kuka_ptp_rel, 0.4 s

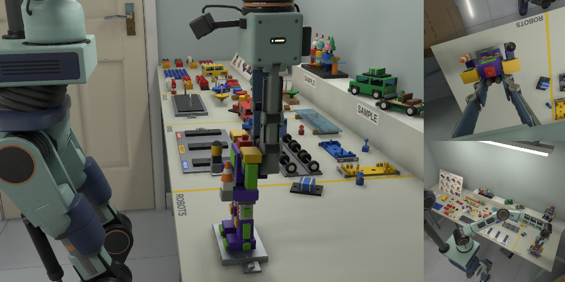R joints 36 67 -49 58 47 72 102, 379 -550 137, 0 0 -100, 1 100 0, 31. Torso joints 403. Base. Camera 229 -1120 349, 13 94 -32, 99 -14 -1

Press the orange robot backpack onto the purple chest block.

PTP_REL {A1 -0.86, A2 -0.49, A3 -2.16, A4 0.40, A5 1.56, A6 1.47, A7 -0.78}
GRIP(41.2)
